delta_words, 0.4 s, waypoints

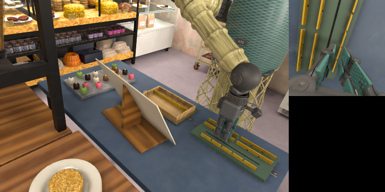R 336 511 589, 0 100 1, -71 1 -70, 18. Camera 586, 5 54 84, 100 -10 0

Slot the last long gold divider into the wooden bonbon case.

R right 16 down 17 near 27 tipaway 0
